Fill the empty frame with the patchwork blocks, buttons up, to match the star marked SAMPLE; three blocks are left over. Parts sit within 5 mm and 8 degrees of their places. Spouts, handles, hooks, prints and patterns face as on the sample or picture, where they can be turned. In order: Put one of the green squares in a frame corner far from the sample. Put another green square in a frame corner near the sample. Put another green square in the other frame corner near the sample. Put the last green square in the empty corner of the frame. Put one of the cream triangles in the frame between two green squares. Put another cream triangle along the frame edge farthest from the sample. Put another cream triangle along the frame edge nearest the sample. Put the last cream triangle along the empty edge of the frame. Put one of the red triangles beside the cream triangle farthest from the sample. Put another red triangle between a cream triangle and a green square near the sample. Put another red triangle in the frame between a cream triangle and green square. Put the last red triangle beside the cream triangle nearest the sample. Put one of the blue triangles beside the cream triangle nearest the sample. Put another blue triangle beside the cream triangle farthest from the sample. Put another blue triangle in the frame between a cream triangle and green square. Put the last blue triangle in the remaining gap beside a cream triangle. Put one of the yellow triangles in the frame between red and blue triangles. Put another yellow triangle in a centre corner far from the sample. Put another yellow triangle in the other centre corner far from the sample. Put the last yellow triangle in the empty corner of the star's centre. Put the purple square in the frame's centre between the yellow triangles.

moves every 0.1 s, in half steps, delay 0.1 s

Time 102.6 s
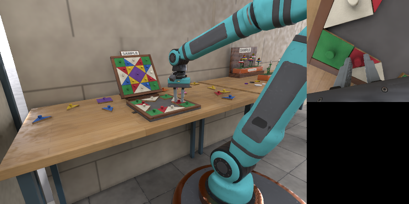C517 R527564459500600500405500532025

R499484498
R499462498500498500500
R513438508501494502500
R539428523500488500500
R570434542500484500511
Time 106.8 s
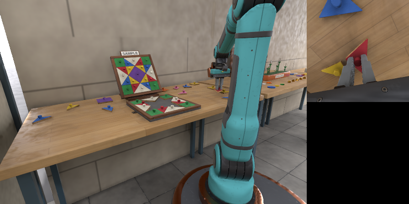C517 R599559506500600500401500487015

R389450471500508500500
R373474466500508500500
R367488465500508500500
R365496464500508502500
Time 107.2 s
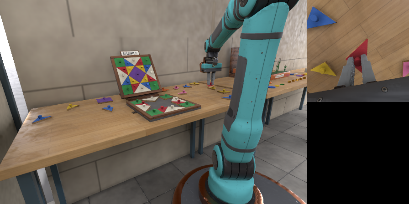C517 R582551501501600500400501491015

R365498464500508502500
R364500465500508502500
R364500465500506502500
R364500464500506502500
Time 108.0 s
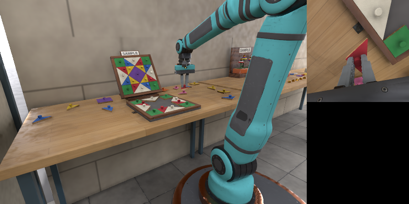C517 R538551491501600501400501498015

R364502465498508502500
R366510466498508502500
R370520467498508502500
R391532472500506502500
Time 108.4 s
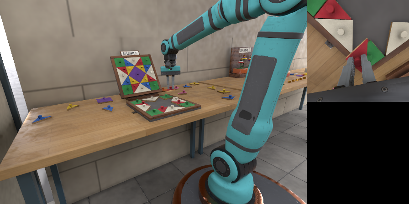C517 R516551485501600500400501503015

R419538479500506502500
R453532488
hold
hold
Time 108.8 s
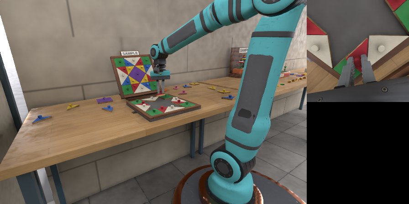C517 R503557482501600500400501506015

hold
hold
R500508498
R500518498
R500526498500502500500
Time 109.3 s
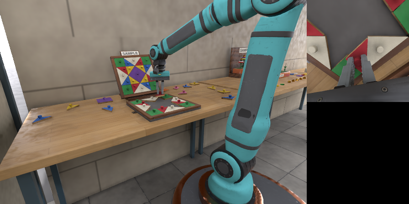C517 R503558482500600500400500506015

R500526500
R500524502
R500518506
R500512506
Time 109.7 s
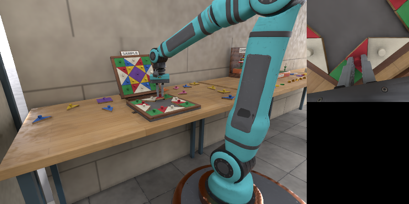C517 R503562482500600500400500507015

R500508504
hold
hold
hold
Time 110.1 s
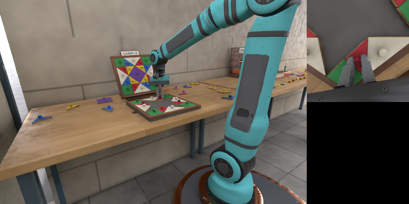C517 R503564483500600500400500507015

hold
R500498498500500500510
hold
hold
hold
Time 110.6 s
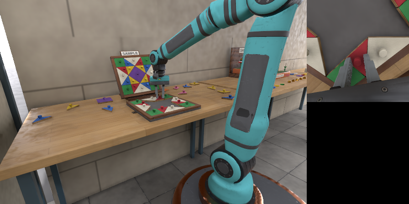C517 R503564483500600500400500507025

R502484500
R502458500
R511434515
R529424542
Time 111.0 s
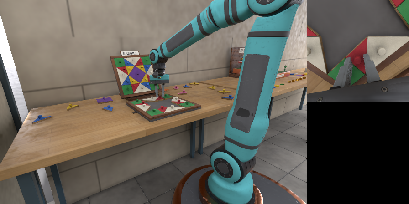C517 R503561483500600500400500507025

R551436575500500500511
R567456600
R576476613
R580490619
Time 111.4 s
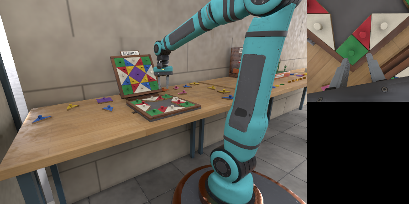C517 R510551495500600500400500507036

R582496621
R582498621
R584498621
R584500621
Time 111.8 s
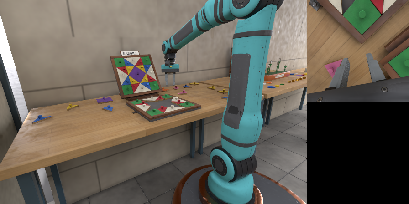C517 R523551515500600499400500507036

R583498623
R583500623
R581500623
R582500621
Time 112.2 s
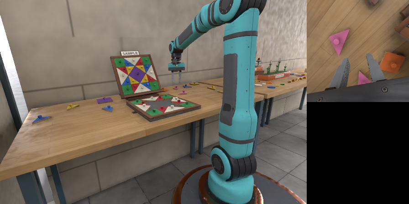C517 R536551534500600499400500507036

R582500621
R582502621
R580512619
R576528615
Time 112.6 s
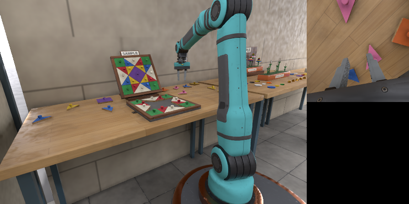C517 R550551554500600499400500507036

R565544598
R549556573
R531548544
R515530521
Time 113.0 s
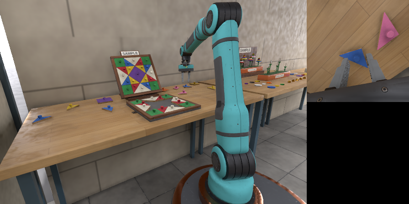C517 R560558570500600499400500507036

hold
hold
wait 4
R498496496
hold
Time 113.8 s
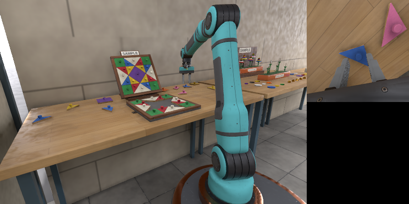C517 R561561572500600500400500507036

hold
hold
hold
R500514498
R500528500
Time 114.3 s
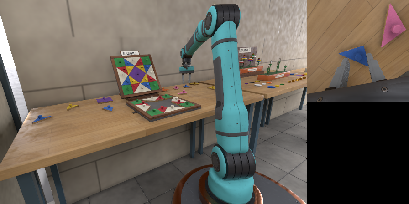C517 R561561572500600500400500507036

R500534500
R500526500
R500512498
hold
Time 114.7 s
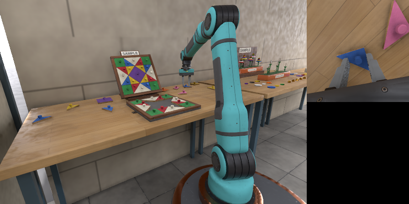C517 R561566572500600500400500507036

hold
R500498498500500500476
hold
hold
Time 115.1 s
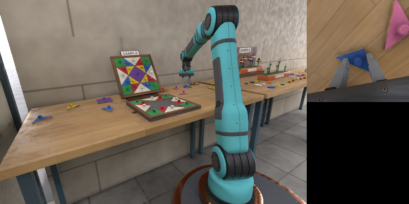C517 R561567572500600500400500507026

hold
R500492498
R500470498502498500500
R499444492502496500500
R496420470502494500500
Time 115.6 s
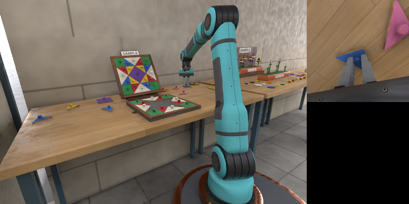C517 R561566572500600500400500507015

R488412441500490500500
R469428411500488500500
R448450392500486500500
R430474381500486500500
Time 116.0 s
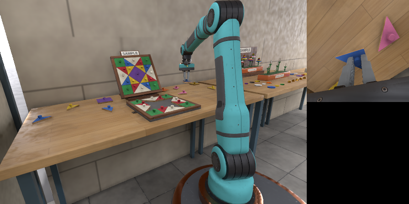C517 R560553565500600501400500502015

R420488380498486500500
R414496380498486502500
R413498382498486502500
R411498384500486502500
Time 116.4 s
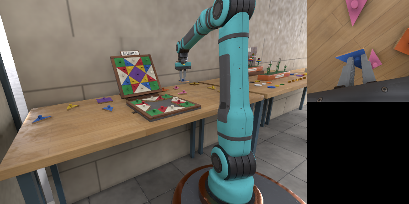C517 R548551546501600500400501494015

R409498384500486500500
R407498386500486500500
R407498386500486500500
R407498388500486502500
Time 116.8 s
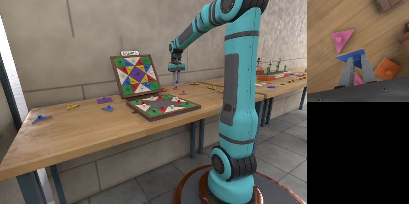C517 R533551528501600501401501486015

R407498388500486502500
R406496389498486502500
R404496389498486502500
R404498388498486502500
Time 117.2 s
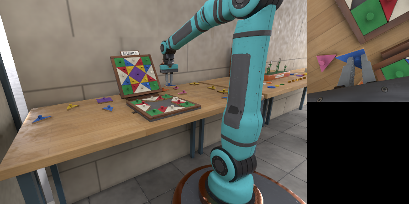C517 R518551510500600501402501478015

R403498390500486502500
R405500390499486502500
R404502391499488502500
R405508393499488502500
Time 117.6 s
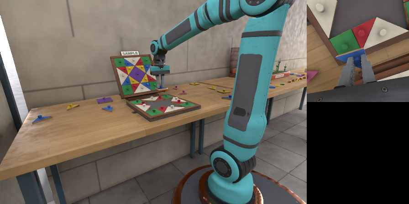C517 R502551493500600501404501470015

R408518396499488502500
R422530414497488501500
R441536434497490501500
R466530461
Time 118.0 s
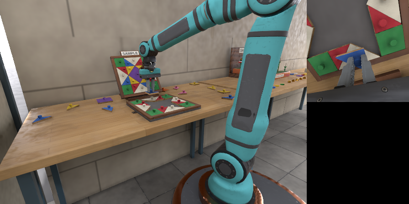C517 R488553476500600501407500464015

hold
R494504493500498500500
hold
hold
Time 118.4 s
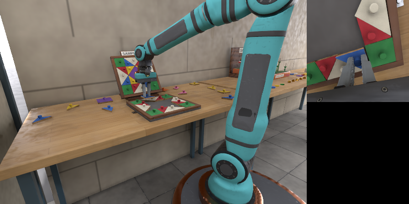C517 R483557471500600500408500461015

hold
hold
R503498499
R504498502
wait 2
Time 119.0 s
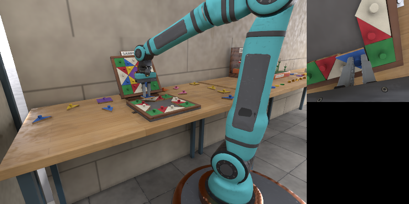C517 R483557471500600500408500461015

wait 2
R500508500500502500500
R500520500
R500528500
R500528500
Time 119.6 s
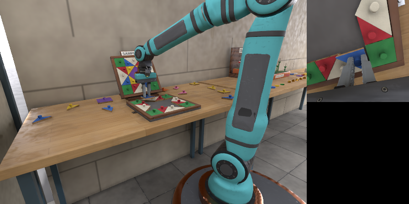C517 R483558472500600500408500461015

R499522502
R497518503
R497512503
R497508501
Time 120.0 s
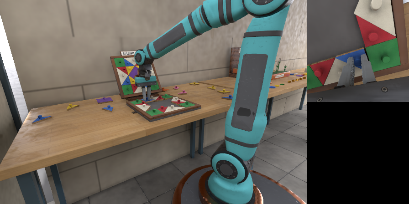C517 R483563472500600500408500462015

hold
hold
hold
R500498500500500500510
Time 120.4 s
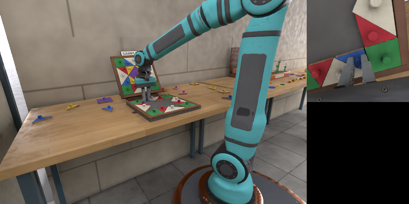C517 R482564472500600500408500462015

hold
hold
hold
R503494499
R503474499
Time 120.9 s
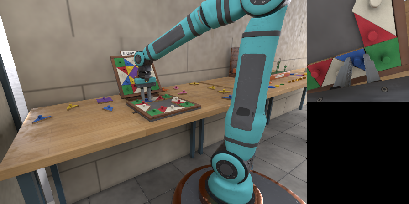C517 R482564473500600500408500462025

R497452497502502501500
R474432489502504501500
R446426478500506500511
R413440469500508500500
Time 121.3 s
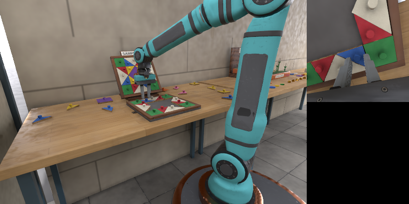C517 R482559472500600500407500462025

R393462462500508500500
R380482456499510502500
R374492454499510502500
R374500453499510502500
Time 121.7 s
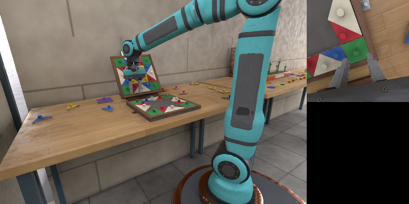C517 R466551467500600501406501467036

R374508453500508500500
R378524454500508500500
R385536458499508502500
R412548467499508502500
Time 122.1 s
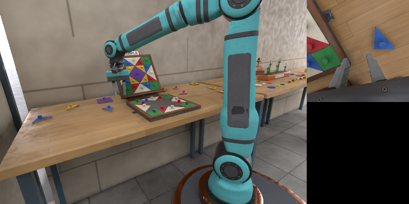C517 R446552460501600501404501471036

R441552479
R470538490
R489520495
hold
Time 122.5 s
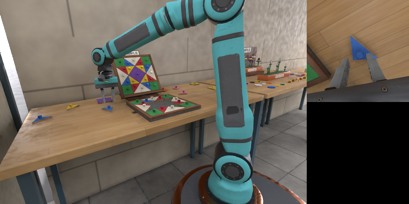C517 R433560455500600501403501475036

hold
hold
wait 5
R504512501
R504528501
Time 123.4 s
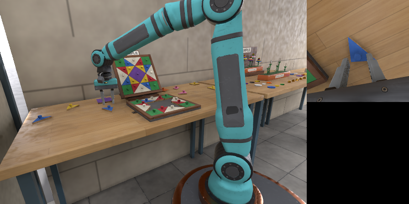C517 R433561455500600501403500475036

R504534501
R502526501
R502512501
hold
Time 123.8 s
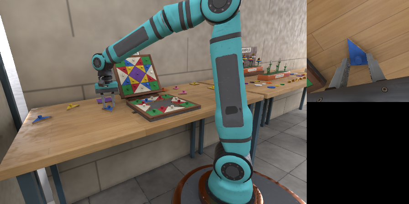C517 R433566455500600501403500475036

hold
R502498499500502500476
hold
hold
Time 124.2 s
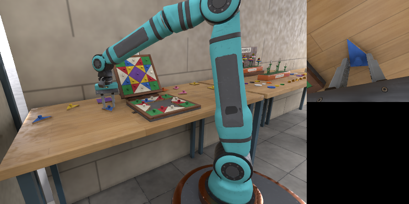C517 R433567455500600501403500475033

hold
R502494500
R502472500500498500500
R506448500500496500500
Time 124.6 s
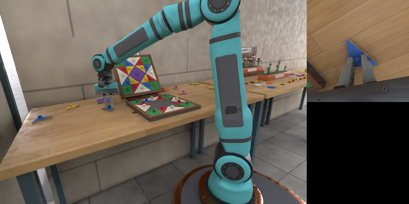C517 R433566455500600501403500476015

R530422497500492500500
R557412494499488502500
R592426490500486500500
R616450488500484500500
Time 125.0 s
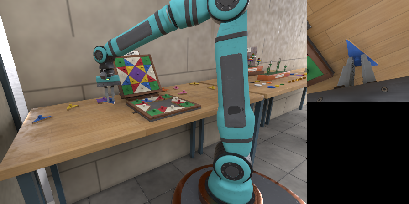C517 R438555455500600500404500471015

R632474487500484500500
R640488486498484499500
R641494485498484499500
R641498484501484498500
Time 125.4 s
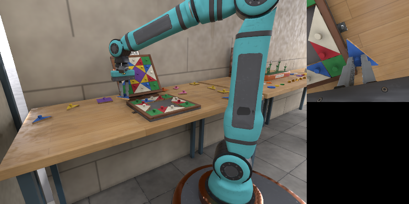C517 R458551453499600500407499463015

R641498485501484498500
R642498486501484498500
R641498487500486500500
R641498485500486500500
